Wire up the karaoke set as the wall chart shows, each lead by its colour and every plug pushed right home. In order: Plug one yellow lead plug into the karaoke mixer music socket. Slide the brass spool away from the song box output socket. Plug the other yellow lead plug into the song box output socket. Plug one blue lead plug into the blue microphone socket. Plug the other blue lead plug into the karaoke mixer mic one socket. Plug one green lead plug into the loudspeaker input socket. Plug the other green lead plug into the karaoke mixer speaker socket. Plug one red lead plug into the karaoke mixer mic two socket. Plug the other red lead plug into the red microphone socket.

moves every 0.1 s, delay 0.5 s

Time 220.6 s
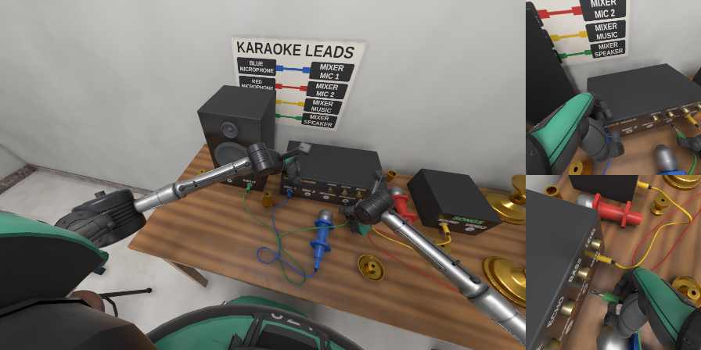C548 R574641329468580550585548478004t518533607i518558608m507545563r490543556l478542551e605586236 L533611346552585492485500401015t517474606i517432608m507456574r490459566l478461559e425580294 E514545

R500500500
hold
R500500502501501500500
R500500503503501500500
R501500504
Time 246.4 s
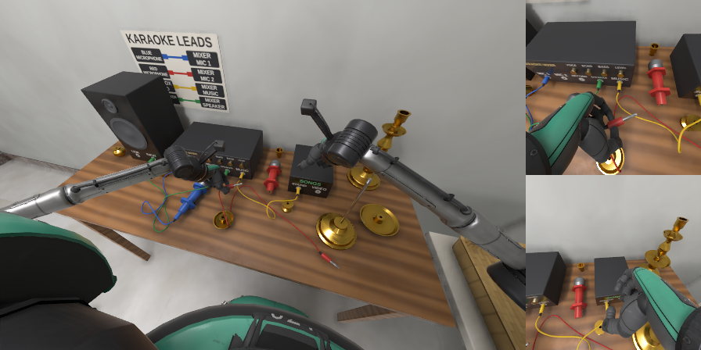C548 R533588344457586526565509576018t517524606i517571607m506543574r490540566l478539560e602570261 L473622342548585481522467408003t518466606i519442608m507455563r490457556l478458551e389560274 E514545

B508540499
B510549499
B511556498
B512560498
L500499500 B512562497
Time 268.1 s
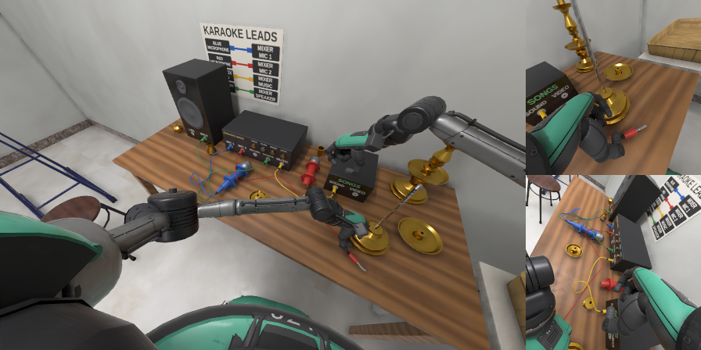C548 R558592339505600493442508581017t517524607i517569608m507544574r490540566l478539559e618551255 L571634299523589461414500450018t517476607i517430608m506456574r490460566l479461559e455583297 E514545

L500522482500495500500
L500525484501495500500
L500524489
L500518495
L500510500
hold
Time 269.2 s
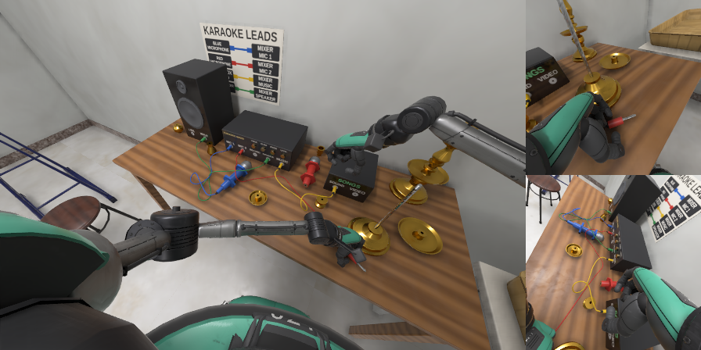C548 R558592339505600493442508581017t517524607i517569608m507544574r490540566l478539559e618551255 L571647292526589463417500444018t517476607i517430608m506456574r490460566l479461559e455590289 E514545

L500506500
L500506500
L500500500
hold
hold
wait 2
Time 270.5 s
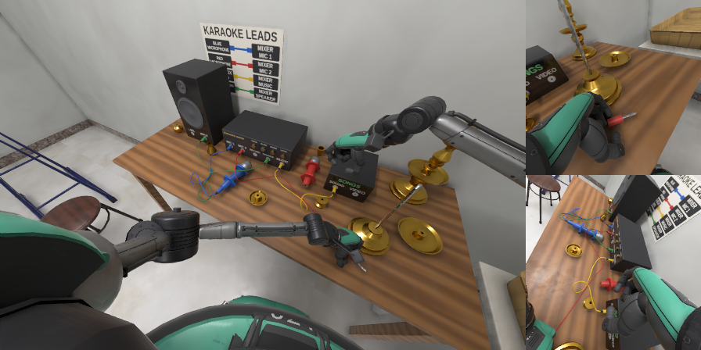C548 R558592339505600493442508581017t517524607i517569608m507544574r490540566l478539559e618551255 L571649292526589463417500444018t517476607i517431608m506456574r490460566l479461559e455590289 E514545

Li501505500
Lt500498500i501505500
Lt500497500i501505500
Lt500496500i500505500
Lt500498500i500501500
Lt500496498i500504498r500500499
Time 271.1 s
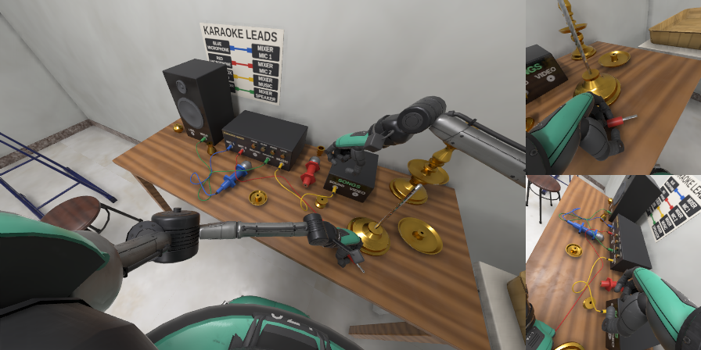C548 R558592339505600493442508581017t517524607i517569608m507544574r490540566l478539559e618551255 L571649292526589462417500444009t518471607i518437608m507456574r490460566l479461559e455590289 E514545

Lt501492496i502508496m500500497r500500497l500500498
Lt501491495i502510495l501500497
Lt500494497i501507497m500500497r500500497
Lt500495498i500505498m500500497r500500497l501499497
R500499501t499497500i499503500 L500498500m500500497
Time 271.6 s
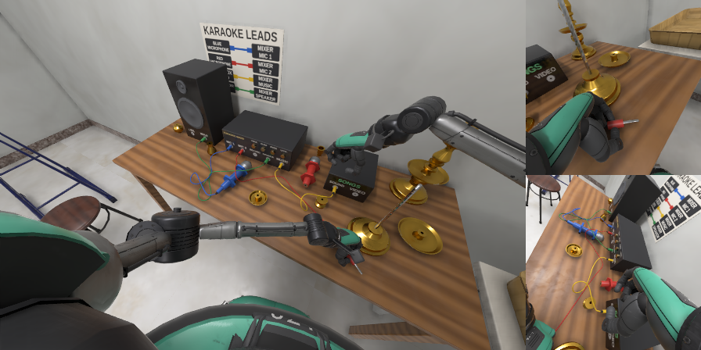C548 R558592339505600493442508581017t517524607i517569608m507544574r490540566l478539559e618551255 L571649292526589462417500444004t518468607i518441608m507456574r490460566l479461559e455590289 E514545

R498496508501498499500t498491501i499509500 L500490500500498501500m500500497r500500497l500500498
R496492518502496497500 L500480500499495502500i501506497m500500497r499500497l500500498
R494488530503493495500 L499469501499491502500
R493488538504490493500t500498500 L497465504498488502500t500494497i501507497m500500497r500499498l500499498
R492500542506488492500 L494471508497485502500i501508496r500499498
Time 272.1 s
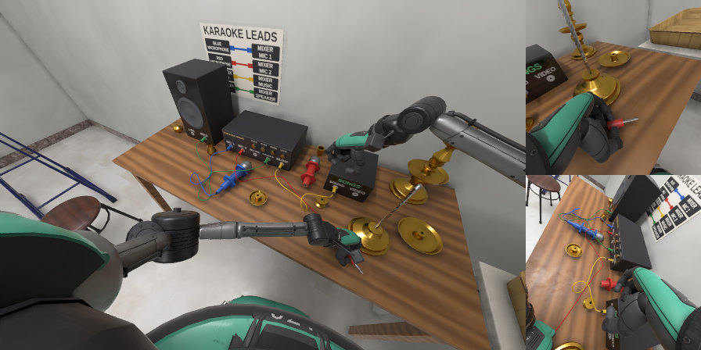C548 R558592339505600493442508581017t517524607i517569608m507544574r490540566l478539559e618551255 L571649292526589462417500444003t518467607i518442608m507456569r491460561l479460555e455590289 E514545

R492516541507486491500 L491481512496483503500t500492496i502509496m500499498
R493532535508486492500 L489490514495482503500t500491496i502509495r500499499l500499499
R495542529508487492500 L488494515495481503500t500490495i502510494m500499499
R496548524508488493500 L488497516496481503500t501489494i502511493r500499499l500499499
R496549521508488494500e481515508 L488498516496482502500t501490495i502510495r499499499
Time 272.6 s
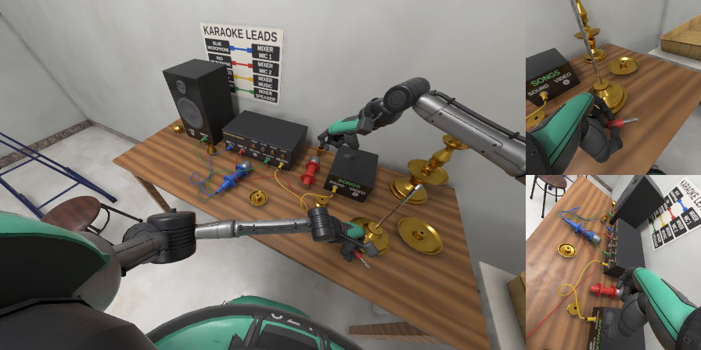C548 R556587353513599498433510574031t515516607i516578608m507544574r490540566l478539559e611550264 L571636293528589464426496433003t518467607i518442608m507456565r490459558l479460552e453590289 E514545

R496550519508488494500e480515507 L488499516495482502500t501491496i502509496r499499499
R496550519508489494500e477516507 L487499516495482502500t500492496i500508496
R496546516507490495500 L488498516496482502500t500495497i499506497
R497540513506492495500 L488498516496482503500i500506497r500499500e501501499
R499529508504495497500 L488498515496482503500
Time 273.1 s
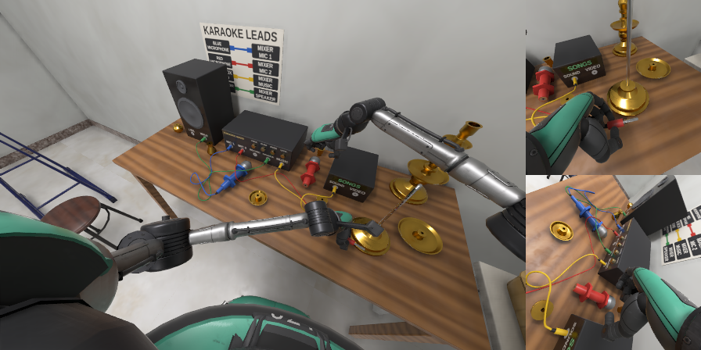C548 R553606369524596514420512558031t516515607i516578608m507544574r490540566l478539559e598555274 L565632301535587467452487413003t518467607i519443608m507455563r490458556l478458551e451593286 E514545

R500520503503497498500 L488498516496482502500
R501510500 L488499516495482501500
R500505499 L488499516495482501500
L488499516496482500500
L488498516496481500500
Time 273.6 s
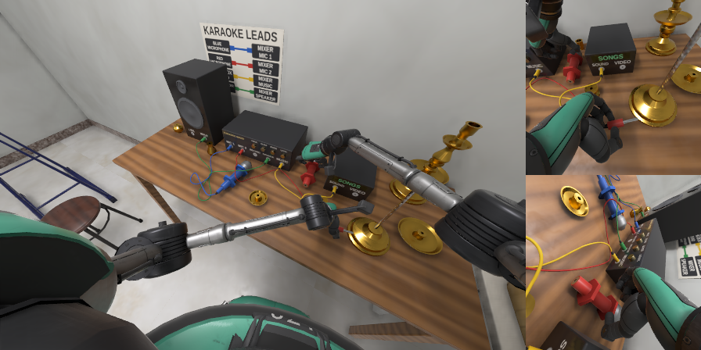C548 R551628378529591529412514545031t516515607i516578608m507544574r490540566l478539559e586562278 L559631310542586472482477404004t518467607i518442608m507455563r490457556l478458551e450594283 E514545

L487499516496481499500
L487499515496482498500
L487499515496482497500
L488498516496482497500e501501498
L488499516496482497500e501501499
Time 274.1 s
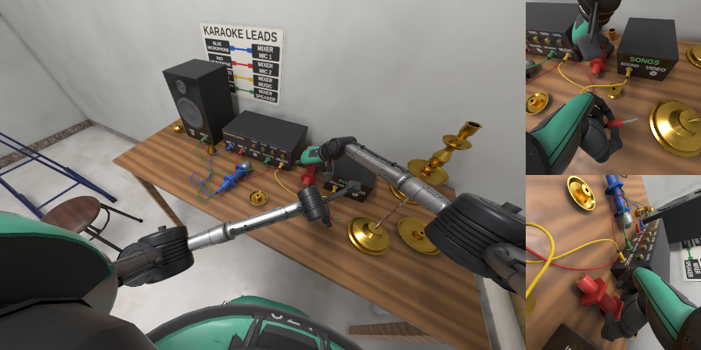C548 R552632379530590531411514544031t516515607i516578608m507544574r490540566l478539559e583564278 L552631319550585481517468407004t518467607i518442608m507455563r490457556l478458551e451596281 E514545

L488499516496482497500e502501498
L488499515496482497500e503502497
L488498515496482497500e504501498
L488499515496481497500e502499503
L488499516496481497500e500496507
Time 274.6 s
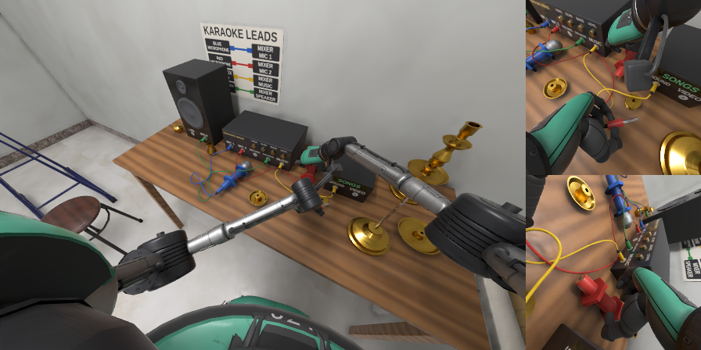C548 R552632379530590531411514544031t516515607i516578608m507544574r490540566l478539559e583564278 L546630328558581492544460419003t518467607i518442608m507455563r490457556l478458551e452597279 E514545

L488500516496482497500e501496506
L490501516496482497500e504498502
L492504514497484497500
L495507512498486498500
L498510510498489498500
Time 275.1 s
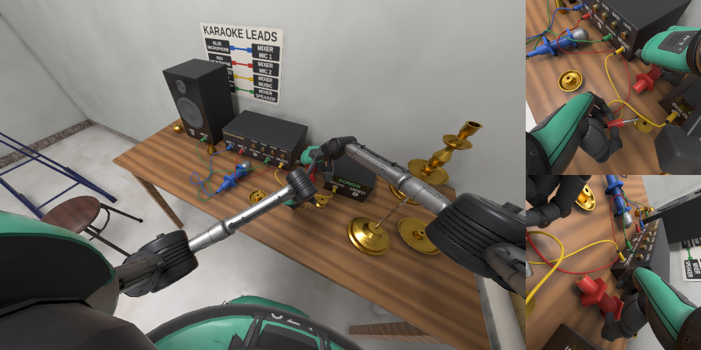C548 R552632379530590531411514544031t516515607i516578608m507544574r490540566l478539559e584564278 L540630337563577506565451441003t518467607i518442608m507455563r490457556l478458551e452597279 E514545

L501511507499492498500
L501508504
L501503502
hold
hold
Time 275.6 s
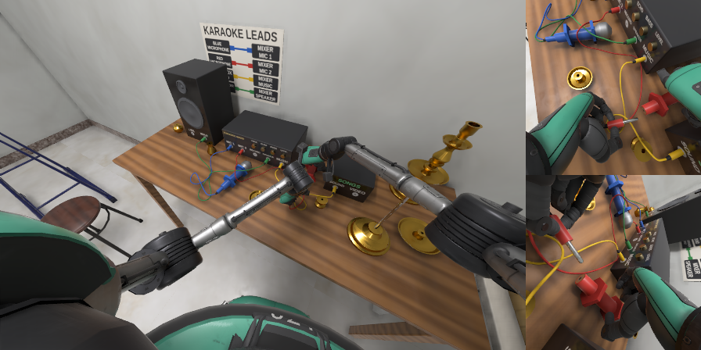C548 R552632379530590531411514544031t516515607i516578608m507544574r490540566l478539559e583564278 L536632344564575518575446461003t518467607i518442608m507455563r490457556l478458551e455597279 E514545

hold
R499507497500498501500
R499514495500496501500
R499520495
R499520498500498500500t500502499i500498500
R500519499t501508499i501492500
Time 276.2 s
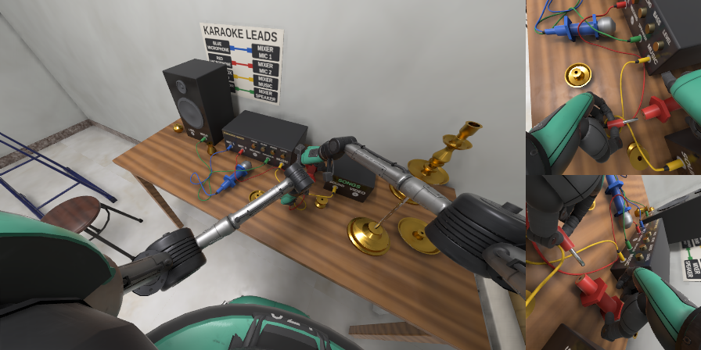C548 R552632379530590531411514544031t516515607i516578608m507544574r490540566l478539559e583564278 L537635346564574521576444465003t518467607i518442608m507455563r490457556l478458551e457597279 E514545

R500514499t501511499i501489500
R500508499t502511500i502488500
Rt501508500i501495500
Rt500501500i500499499
Rt500501498i501492496m499500500r500500499l501500499
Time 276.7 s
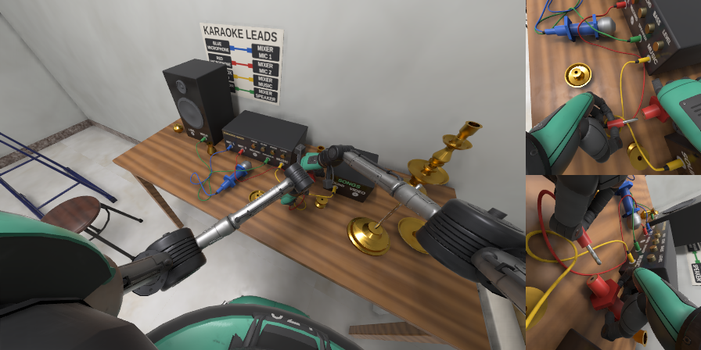C548 R551640377528591532410514540029t516517607i516577608m507544574r490540566l478539559e581567277 L537635346564574521576445465003t518467607i518442608m507455563r490457556l478458551e457597279 E514545

Rt501509495i503484492m500500497r500500497l501500497
Rt502517492i504479488m500500497 L500500500
Ri504481489m500500497r500500497l501500497
Rt502521491i503477488m500500497r500500497l501500498
Rm500500497l500500498
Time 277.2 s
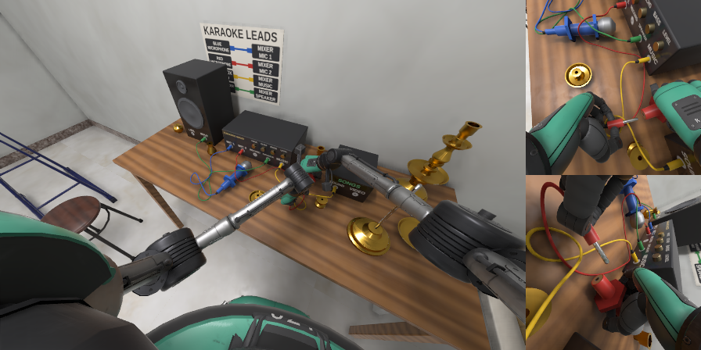C548 R551643378528590532409513540015t517526607i517568608m507543573r490540566l478539559e579569278 L537635346564574521576445465003t518467607i518442608m507455563r490457556l478458551e457597279 E514545

Rm500500497r500500497l500500498
Rt503521490m500500497l500500498
Rm500500497r500501497l500501498
L500500500499499500500
Rt503520491i504479488m500501498r500501498l500501498 L501502499498498499500
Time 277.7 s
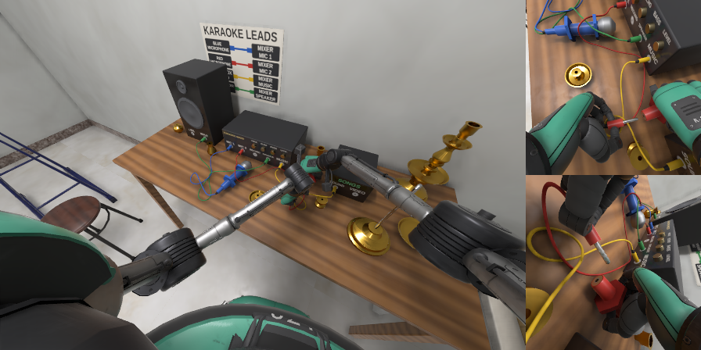C548 R551643377528591532409514540014t517525607i518565608m506544568r490540561l479539555e579569278 L537635346564574521576445465003t518467607i518442608m507455563r490457556l478458551e457597279 E514545

L503505498496496499500
L505509497493494498500
Rr499501499l500501499 L506510497492493498500
Ri504479488 L507511498492493497500
Rt502519491r499501499 L507511502493493498500
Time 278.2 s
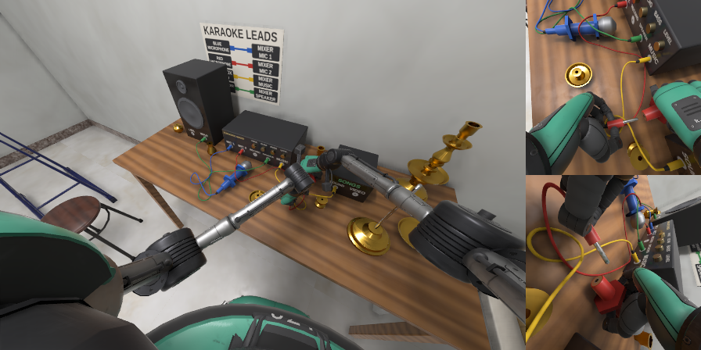C548 R551643377528591532409514540014t517525607i518565608m506544564r490541558l479540552e579569278 L537635345564574520576444466003t518467607i518442608m507455563r490457556l478458551e457597279 E514545

Rr500501499 L506510505495496499500
L504507507
Rt501518491i501481489 L502503506
hold
L500500501
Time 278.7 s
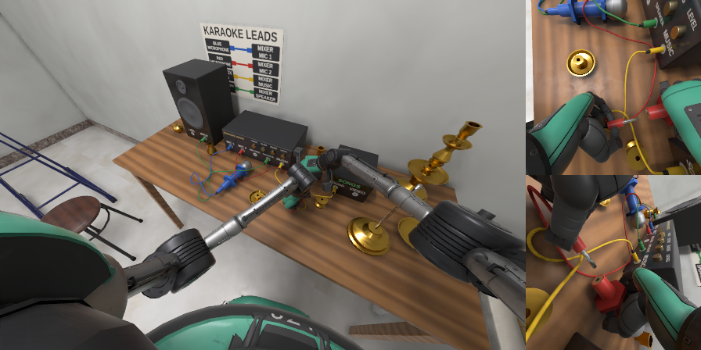C548 R551643377528590532409514540015t518525607i519565609m506545563r490542556l478542551e579569278 L540640344565574518576438482003t518467607i518442608m507455563r490457556l478458551e462596278 E514545

hold
hold
L500500501
L501501503501501499500
L502501505501502499500
L502501506
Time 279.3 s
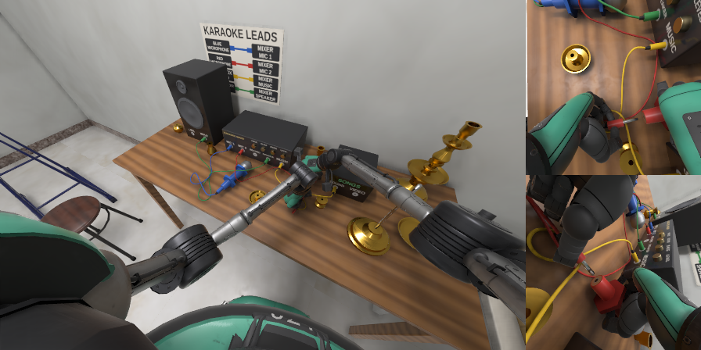C548 R551643377528591532409513540014t518526607i520565609m506545563r490543556l478542550e579569278 L541642347564574518576437485003t518467607i518442608m507455563r490457556l478458551e466595280 E514545

L503500506
L503499506e501495508
Rt502517492i502481490 L502499505e500494509
L500500504e499496506
L500500502
hold
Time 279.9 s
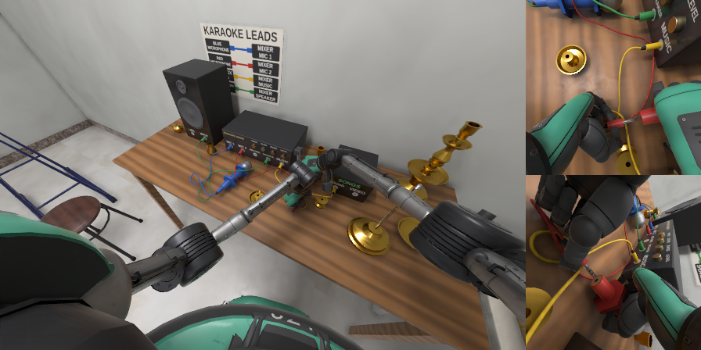C548 R551643377528591532409513540014t518526607i519565609m506545563r490543556l478542550e579569278 L542643349565574517576437483003t518467607i518442608m507455563r490457556l478458551e466594281 E514545

Ri504482490
Rt502516492
hold
Lt500494497
Rt501517492i496482490 L501500503t501490495i502511494m500500501r500500501l500500501
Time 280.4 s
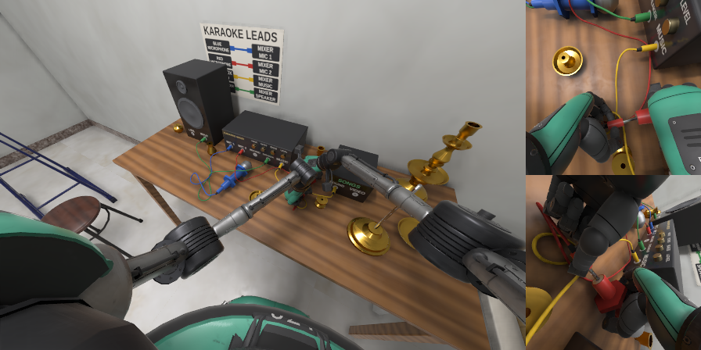C548 R551643377528591532409514540014t517526607i517565609m506545563r490543556l478542550e579569278 L542643351565574517576437484004t518467607i518442608m507455563r490457556l478458551e466592283 E514545

L502500507t502485492i503515491e502494508
L503499509t503481489i504518488e502492511
L503499512t504479487i505520486m500500499r500500499l501500500e503491512
Rt503516492 L504499513t505477485i504521485e505490512
L504498514i505521485l500500499e506489512
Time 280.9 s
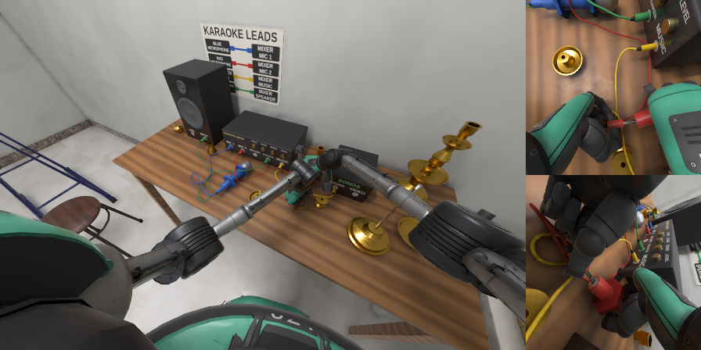C548 R551643378528591532410513541013t519526607i525564608m506545563r490543556l478542550e579569278 L543643351565574517576437483004t517467607i518442609m507455563r490457556l478458551e466592283 E514545

L504498515t507478486e506488512
Rt502514493i495484491 L504497516e507487512
Rt502513493 L504497517e508487512
L504496517e509486512
Rt505512493 L504496514e508489509
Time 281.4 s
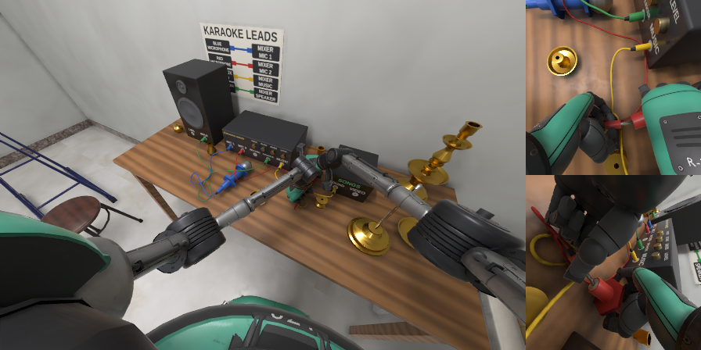C548 R552642378528590533410513541013t517527607i526564608m506545563r490543556l478542550e578568278 L545643353565574516576437484002t512466606i519443608m507455563r490457556l478458552e467589287 E514545

Rt505511493 Le506492506
Rt505511494i502484491
hold
Rt505511494 L504494509
L504493508
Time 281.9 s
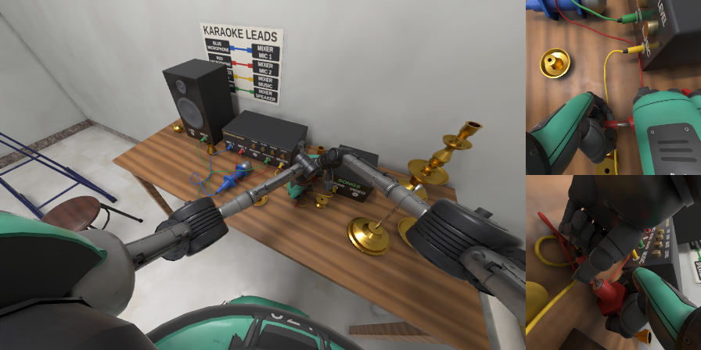C548 R553643379528590532410513541013t513527608i518566609m506545563r490543556l478542550e577568278 L546644357565574516576437484000t508464605i518443608m507455563r490457556l478458551e469584292 E514545

L504492508
L503493509e502491509
L502494510e501490510
L501495510e502492508
L503497510
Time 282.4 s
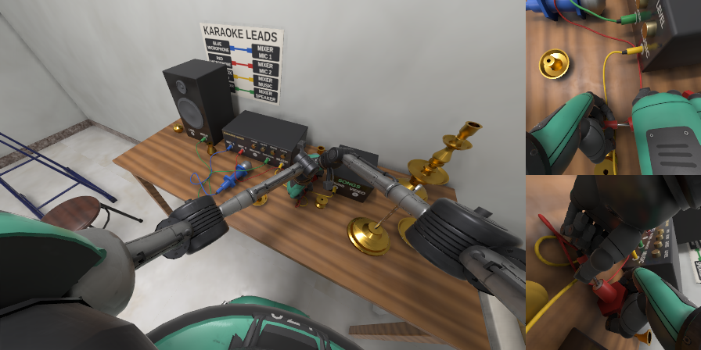C548 R553643379528591532410513541013t513527607i517565609m506545563r490543556l478542550e577568278 L546644358565574516576437484000t508464605i518443608m507455563r490457556l478458551e469584292 E514545

L504497509
L505496508
L506495507
L507494507
L506493508
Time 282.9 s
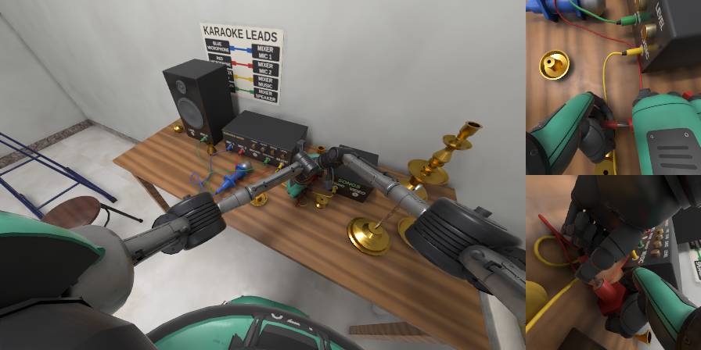C548 R553643379528591532410513541014t513527607i517565609m506545563r490543556l478542550e577568278 L545644358565574516576437484000t508463605i518443608m507455563r490457556l478458551e468583293 E514545

L504492508
L503491509
L502492509
hold
L503495509
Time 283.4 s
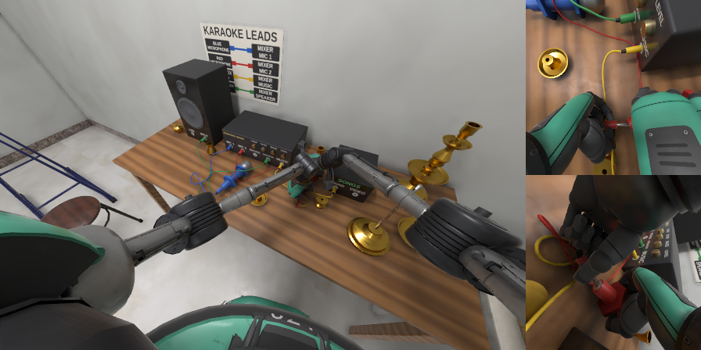C548 R553643379528590532410514541013t512527607i517565609m506545563r490543556l478542550e577568278 L546644358565574516576437484000t508463604i518443608m507455563r490457556l478458551e469583293 E514545

hold
L504495509
hold
hold
L501494504
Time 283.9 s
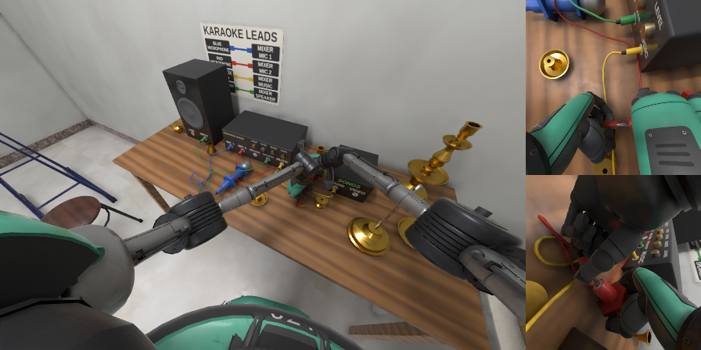C548 R553642379528591532410513541013t513527607i517565609m506545563r490543556l478542550e577568278 L546644358565574516576437484000t508463604i518443608m507455563r490457556l478458551e468583294 E514545

L499494500
L498495497
L499496495
Rt504513494i503483491 L500497497
hold
hold
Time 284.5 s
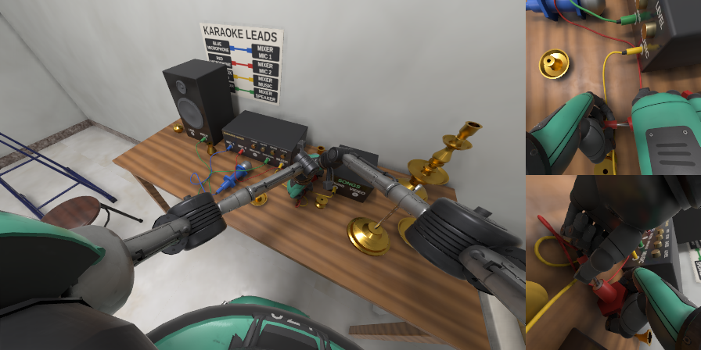C548 R552643378528591531410513541014t513526607i517565609m506545563r490543556l478542550e577568278 L545644357565574517576437484000t508463605i518443608m507455563r490457556l478458551e467584293 E514545

hold
L502498500501495499500
Rt503514493i504483490 L504499498502490497500
L505499498502487496500
L504499498502487497500
Rt501514493i500482490 L503498502501492498500
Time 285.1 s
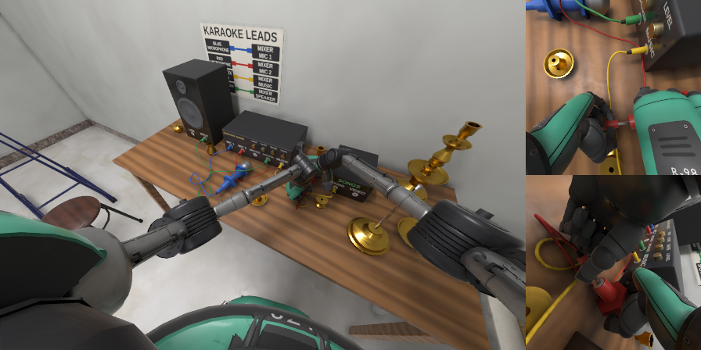C548 R551643377528591531409514540014t515526607i517565609m506544563r490543556l478542550e578568278 L544643355565574517576437484000t511464605i518443608m507455563r490457556l478458551e465585292 E514545

Rt502515493 L502499505
Ri502481490 L502499507
Ri504481489 L503498507
L504497508e505493506
L504497508e504492508
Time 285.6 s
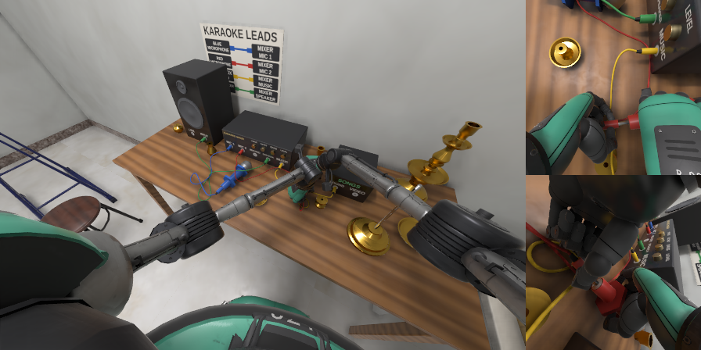C548 R551643378528591532410513541013t516526607i521565608m506545563r490543556l478542550e578568278 L546643355564571528575434494000t511464605i518443608m507455563r490457556l478458551e467587290 E514545

L504498508e504492508
L503497509e505492507
L503497509e505491506
R499499499500500500500 L499499499e499501499
L499498497e497504497
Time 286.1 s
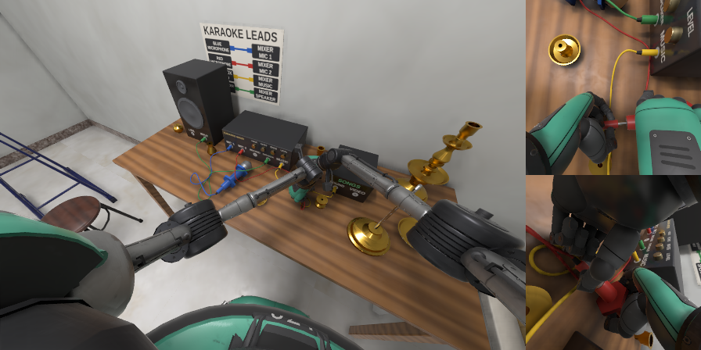C548 R552643377528591532410514540014t515526607i518565609m506545563r490543556l478542550e578568278 L547643357564570530575434496000t511464605i518443608m507455563r490457556l478458551e469585292 E514545

R499499499
hold
hold
hold
L500498502
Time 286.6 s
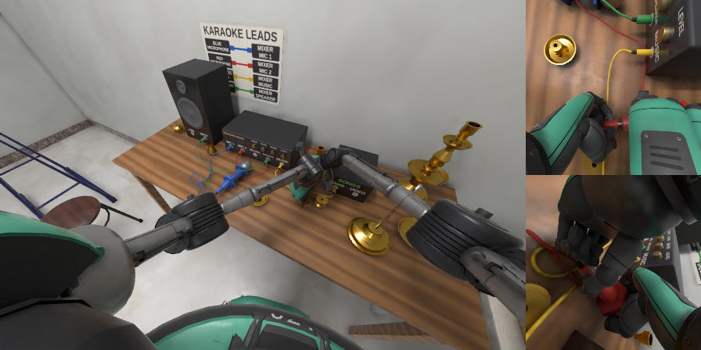C548 R552643378528591531410514540014t514526607i518565609m506545563r490543556l478542550e577568278 L547643358564570530575434496000t510464605i518443608m507455563r490457556l478458551e469583293 E514545

L501498505
L502499506
R499500499 L503499508e505493506
L503498508501499500500e504491507
L502497510e505490508
L502497508e506490506
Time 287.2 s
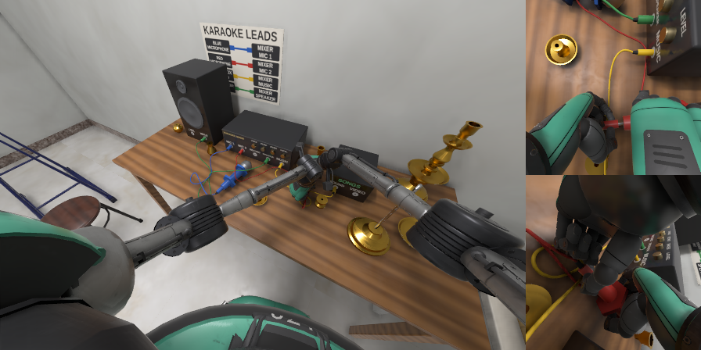C548 R552643378528591531409514540014t515526607i518565609m506545563r490543556l478542550e578568278 L548643358564570530575433496000t511464605i519443608m507455563r490457556l478458551e469584292 E514545

L502498507e505491506
L502498505
hold
hold
L501498505
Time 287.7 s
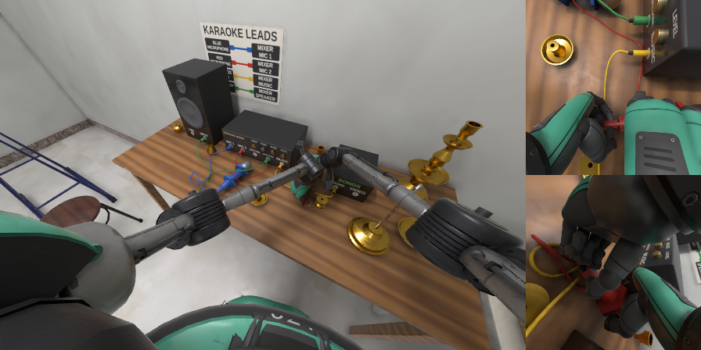C548 R552643378528591531410514541014t515526607i518565609m506545563r490543556l478542550e577568278 L549643361564570531575434496000t510464605i518443608m507455563r490457556l478458551e471580295 E514545

L502498506
L503498507e504491505
L502498507e504491507
Le503493505
L501497506
hold
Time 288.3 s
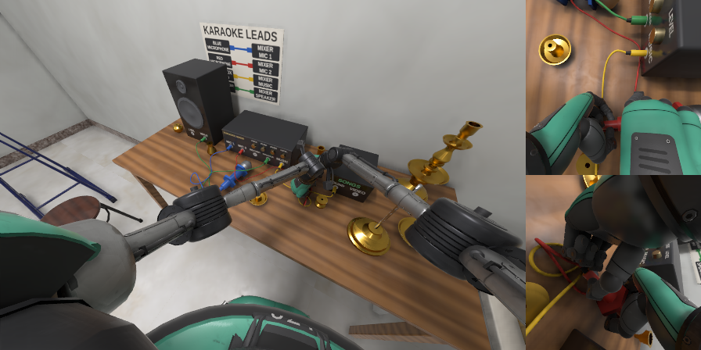C548 R552643378528591531410514541014t514526607i518565609m506545563r490543556l478542550e577568278 L549644361564571530575434497000t510464605i518443608m507455563r490457556l478458551e471579296 E514545

hold
Rt503508497i502490496 L500497503t510482490i504520487m500500501l501500501
Rt501500500i500499500 L498497500t508493497i502508494m500501505r500502504l501502502
Rt500499500i500501500 L498498498t506505500i499493499m500501509r500504505l501502507
Rt500498500i500501500 L498498498t505511502i498488499m500499508r500501505l500502505
Rt500497500i500502500 L499499498t505513501i498488499m499500508r500500504
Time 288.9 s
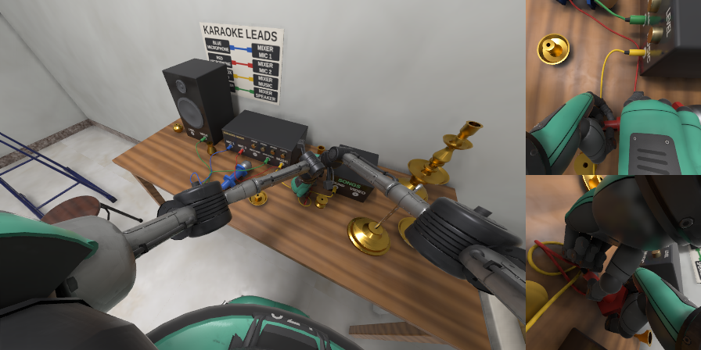C548 R553642379528591531410513541014t514527607i518565609m506545563r490543556l478542550e577568278 L550644362564570531575434497000t509464605i518443608m507455563r490457556l478458551e472577297 E514545

Rt500497500i500502500 L499501497t504511502i499492500m499501505r500500502l500500502
Rt500492500i498510499m500500502r500500503l500499503 L500500498t504507501i500498500m500501502r500500502
Rt501488501i498510498m500499509r500499503 Lt501501500m500500501r500500502l501500502
R500498500t502492500m500498508r500498507l501498506 Lt499498500r500500502
R500496500t502497500i500502499m500500506r500499504l501499503 L499498498r500500502l501500501
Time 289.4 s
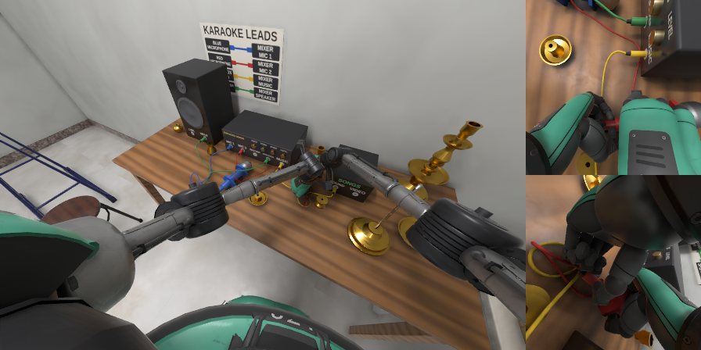C548 R552643378528591531410514540016t513525607i518567609m506545564r490543556l478542550e578568278 L549643361564570531575433496007t514468605i518437607m507456570r490460561l478461556e470578297 E514545

R500490500m500500503l500500502 L496491496
R500482499t501501500r500500502l500500502 L492482495m500500499
R499471499t501501500m500500502 L486472493
R499463498t500498504i499503504r500500502 L482465490t499503500i499497501
R498456496t500495508i499507509r500500502l500500502 L477460488t499509502i499491502e467500506
